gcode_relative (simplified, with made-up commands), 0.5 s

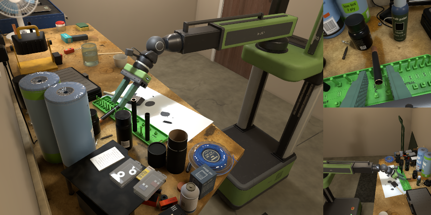R 906 -6 55, 72 16 -67, 22 -98 0, 35. Camera 1192 719 572, -45 -68 -57, -85 53 3

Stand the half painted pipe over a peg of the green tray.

G91 G1 X-0.1 Y0.2 Z-17.1 A-1.3 B5.3 C0.0 S28.2
